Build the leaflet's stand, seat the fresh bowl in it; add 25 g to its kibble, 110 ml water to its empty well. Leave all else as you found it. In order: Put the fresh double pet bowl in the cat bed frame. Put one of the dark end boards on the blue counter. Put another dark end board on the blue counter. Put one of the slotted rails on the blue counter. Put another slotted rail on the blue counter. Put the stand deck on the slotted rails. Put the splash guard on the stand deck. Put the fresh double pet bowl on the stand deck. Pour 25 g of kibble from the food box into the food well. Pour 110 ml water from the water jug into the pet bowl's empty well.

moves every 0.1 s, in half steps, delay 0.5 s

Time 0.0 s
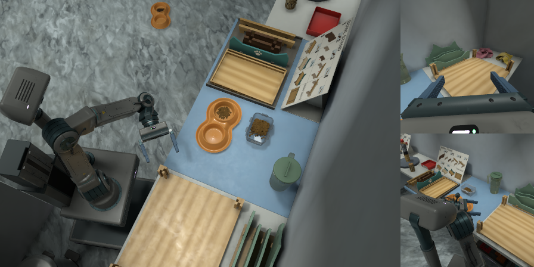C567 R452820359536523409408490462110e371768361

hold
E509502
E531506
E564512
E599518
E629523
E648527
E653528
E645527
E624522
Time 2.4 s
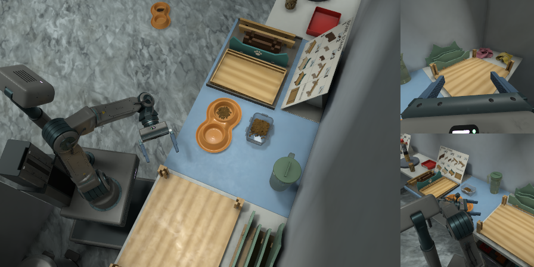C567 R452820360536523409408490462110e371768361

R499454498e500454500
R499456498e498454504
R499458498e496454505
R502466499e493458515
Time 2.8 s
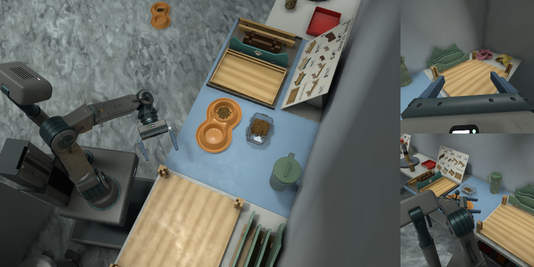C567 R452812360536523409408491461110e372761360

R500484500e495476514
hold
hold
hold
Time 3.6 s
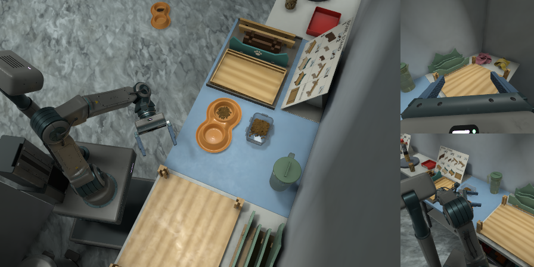C567 R452800359536522409408490462110e371748362

B499500484
B498500477
B498500471
B497500466
B496500460
R502500499 B496500454
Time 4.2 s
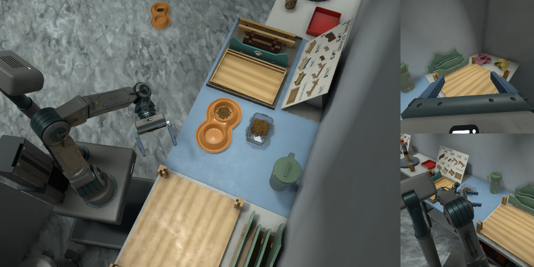C567 R452800358534523409408490463110e371748361

B495500448
B495500443
R499500499 B494500438
B494500433
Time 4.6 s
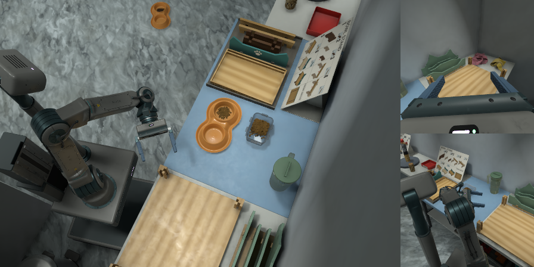C567 R452800351527523406405490470110e372748360

B494500428
B494500424
B493501420
B492501417
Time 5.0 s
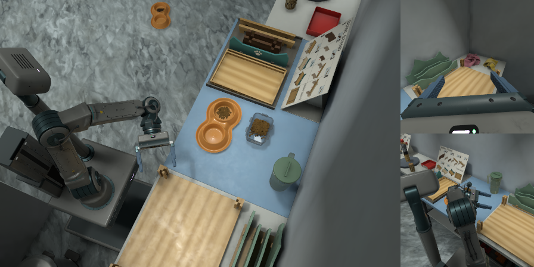C567 R450800335511522403401490487110e372748358

R499498497 B492501414
B492501412
B492501409
B492501407
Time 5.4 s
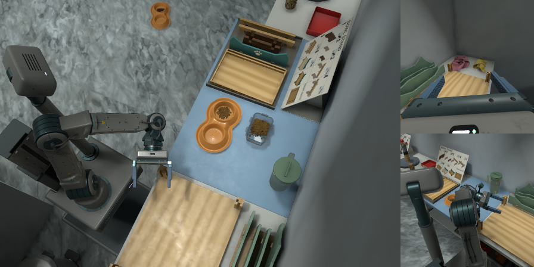C567 R443800317491523403401490507110e372748355

B492501406
B492501405
B492501405
B492501405
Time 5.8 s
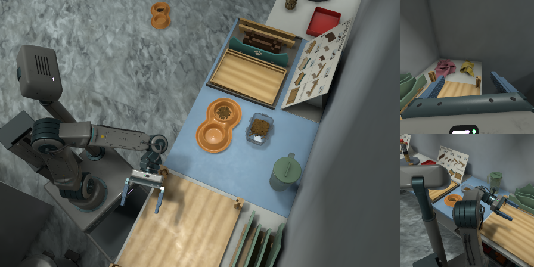C567 R433800300471523407404490527110e371748351

B491501406
B491501407
B492501409
B493501411
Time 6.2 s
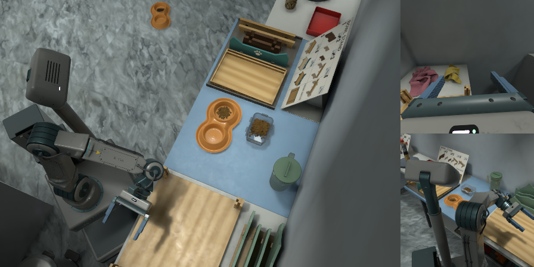C567 R416800283448523418415490551110e369748348

B493501413
B492501416
R501500502 B493501419
B493501423
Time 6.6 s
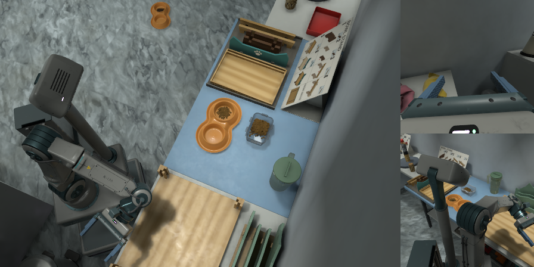C567 R395800271429523434430490571110e367748346

B494501427
B494501431
B495501436
B495501441
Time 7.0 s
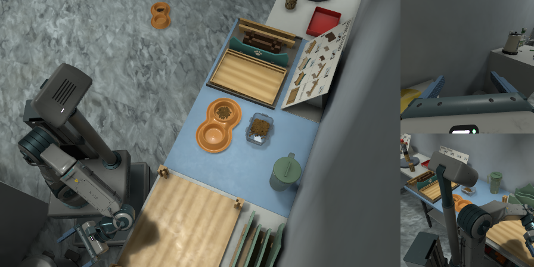C567 R374800264415523452449490586110e364748344

R500500500 B495501447
B496501452
B496501457
B497501463
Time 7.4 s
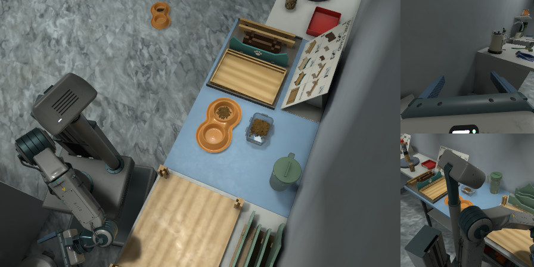C567 R355800263407523470468490594110e362748344

B497500469
B498500476
R501500498 B499500482
B499500488
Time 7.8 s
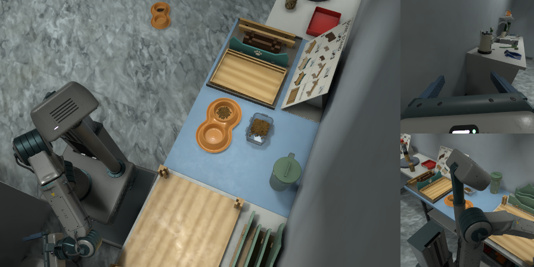C567 R341800265404523484482490598110e360748343

R503500500
B497500499
B491500503
B481500506
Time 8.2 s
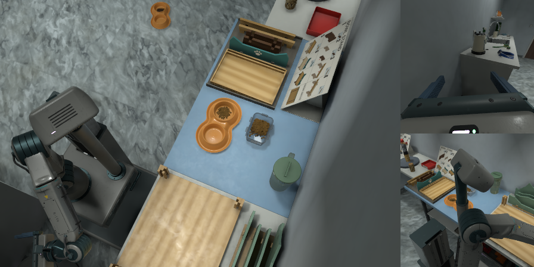C567 R334800267403523492490490599110e359748343

B472500510
B464500514
B457499516
B450499517
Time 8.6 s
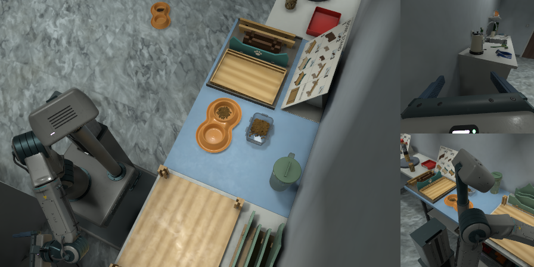C567 R333800267403523494491490599110e360748345

B443499518
B437499519
B432498521
B429498522
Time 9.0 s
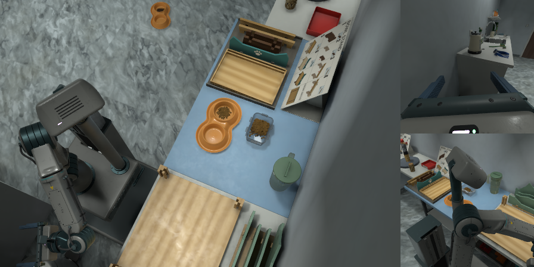C567 R340800277403523492490490599110e366748357

B426498521
B423498520
B422498521
B422498521
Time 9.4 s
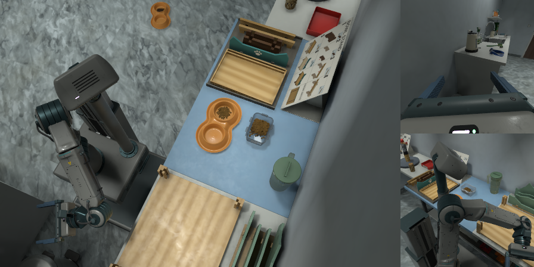C567 R354800298403523488485490598110e377748380

B423498520
B424498520
B427498519
B430499517
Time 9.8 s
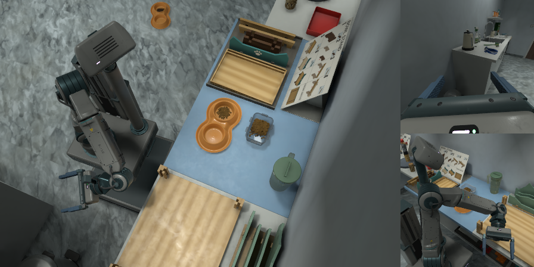C567 R370800326404523482479490597110e388748409

B435499515
B440499515
B447499515
B453499512
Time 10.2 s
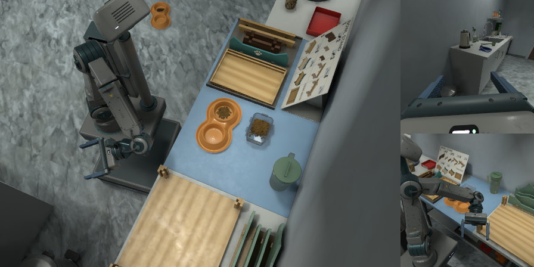C567 R385800355406522476473490596110e398748439

B461499509
B468499508
B477499505
B485500502
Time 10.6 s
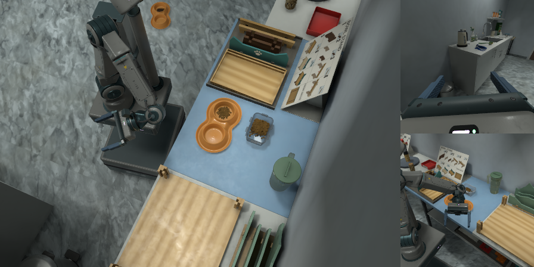C567 R397800383407522471469491594110e405748463

hold
hold
hold
hold
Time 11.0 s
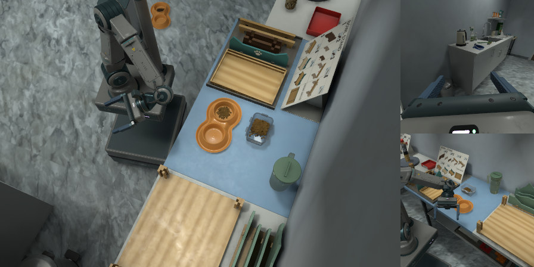C567 R402800395408522469466490594110e408748477

hold
B500500500 E507503
E525510
E543516
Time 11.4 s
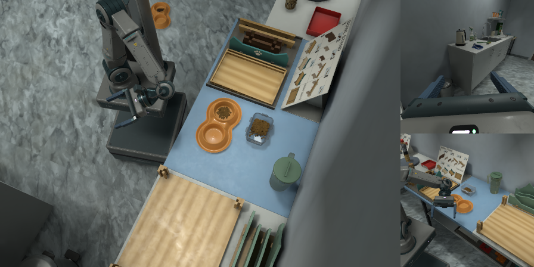C567 R402800397408523469466490594110e408748478

E548518
hold
hold
hold
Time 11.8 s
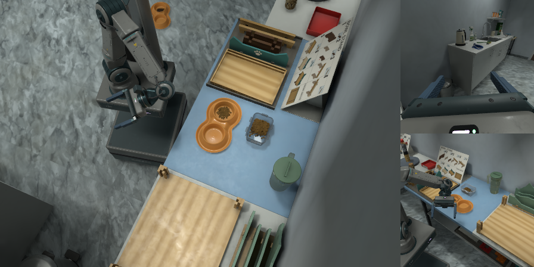C567 R402800397408523469466490594110e409748478

hold
hold
hold
hold
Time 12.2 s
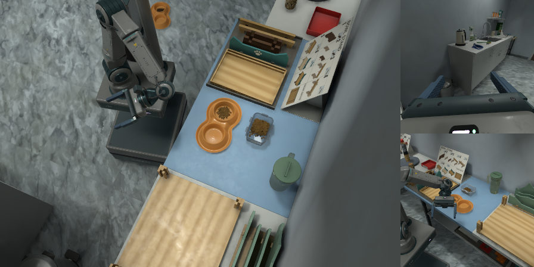C567 R402800397408523469466490594110e409748478

B500500501
B500500507
B501500518
B502500532
B503500545
B504500555
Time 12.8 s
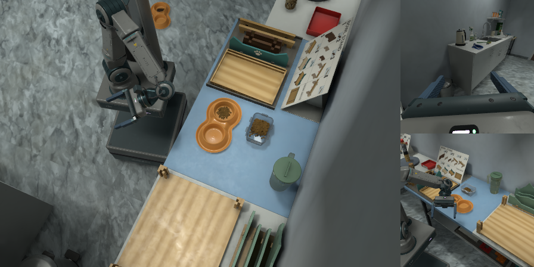C567 R402800397408523469466490594110e409748478

R503500501 B505500564
B505500571
B506500578
B506500583
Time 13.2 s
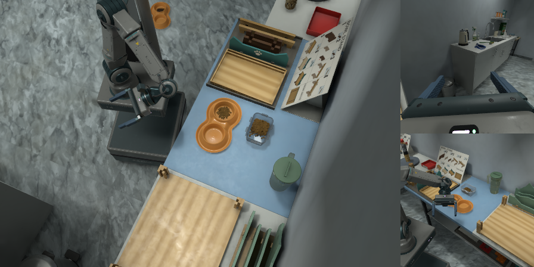C567 R411800398411523461458490590110e409748479

B506500587
B506500588
B506500587
B506500584
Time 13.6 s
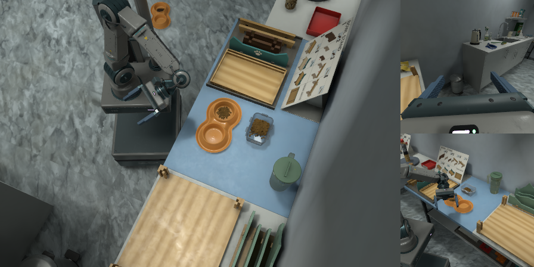C567 R427800401419523446443490582110e412748481

B506500580
B506500574
B505500566
B504500556
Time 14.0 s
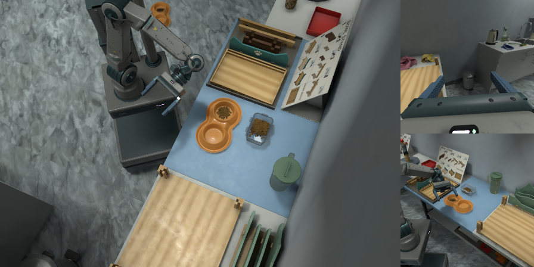C567 R448800409434523429426490566110e414748483

B503500545
B503500534
R499500498 B502500521
B501500509
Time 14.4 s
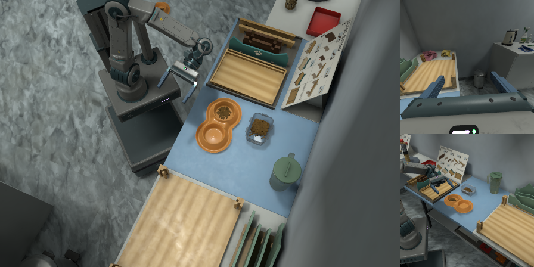C567 R463800420450523417414490550110e416748486

hold
hold
hold
B500500500 E493500
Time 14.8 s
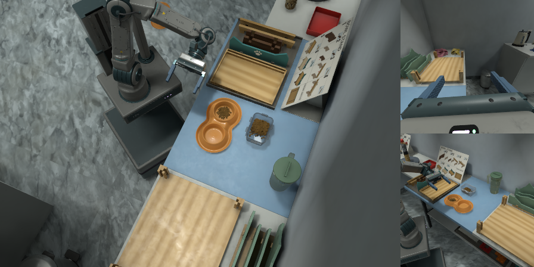C567 R470800427459522412409490540110e416748488

E470500
E436500
E401500
E375500
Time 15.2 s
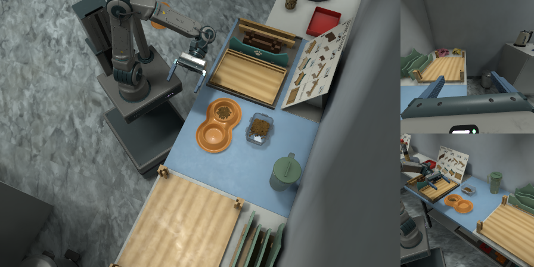C567 R471800427459523412409490540110e416748487

E365500
E372500
E396500
E433500
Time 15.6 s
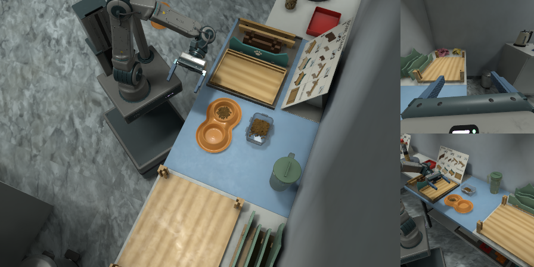C567 R471800427459523412409490540110e416748487

hold
hold
hold
hold
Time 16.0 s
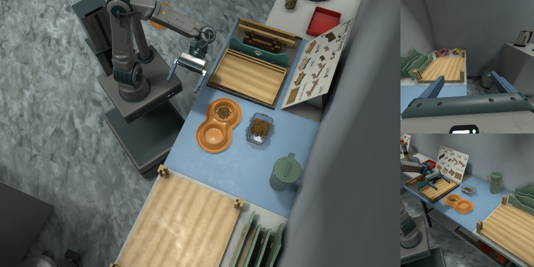C567 R471800427459523412409490540110e416748487

hold
hold
R512504493494496501460
R526510485487492505460
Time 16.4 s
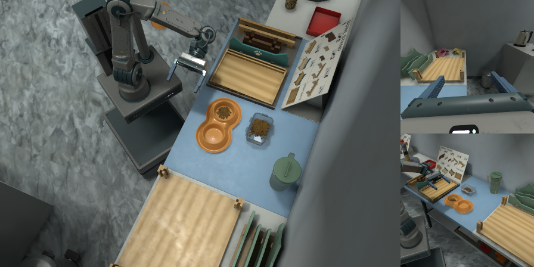C567 R471800427459523412409490540110e416748487

R543520478485482506460
R555530471486470503476
R557536467491462500500
R559540471496458498500
R559544473502458496500
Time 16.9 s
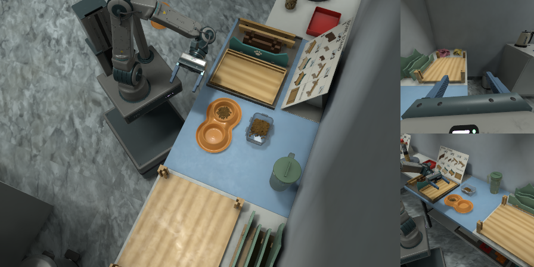C567 R474802426462517409408491537070e419750493

R555546475507458496500e498498492
R551546480511460499500
R547546485513460499500
R542546485515460498500
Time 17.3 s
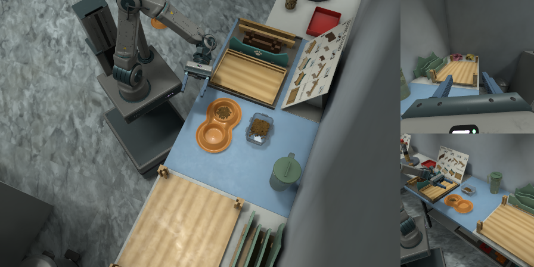C567 R484808420482511402402492517070e425752498

R540546489518462499500
R536544491520462502500
R534544492521464504500
R529544495522464506500
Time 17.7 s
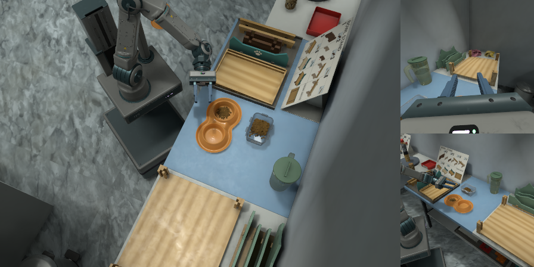C567 R494817416509517402401493490046e424752496

R526544497523466508500
R522542499524468509500
R521540500525470511500
R520540502524470514500
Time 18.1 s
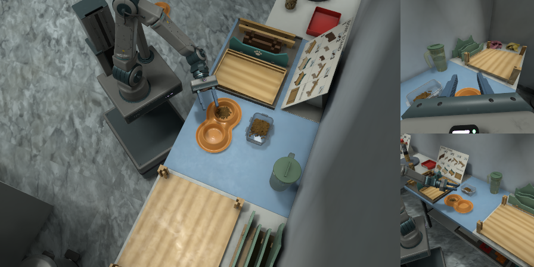C567 R502826414533529410407495465046e421749488

R515538503525470516500
R512538505524470518500
R507536505523472519500e512502505
R506536506524474521500e534506531
